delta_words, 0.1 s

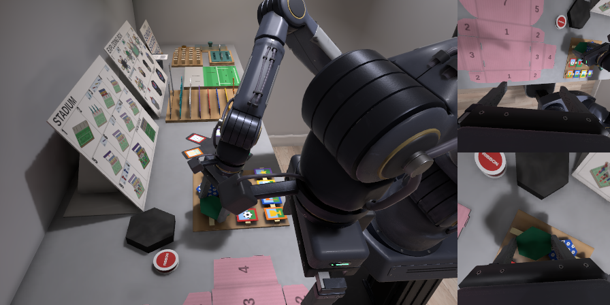R -32 540 558, -27 96 1, -59 -17 79, 72. L 92 313 247, -1 96 26, -6 -26 96, 110. Base. Camera 567, 1 57 82, 100 -1 0

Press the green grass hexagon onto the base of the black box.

R down 1 tipaway 0 close 3 L right 0 B500500500
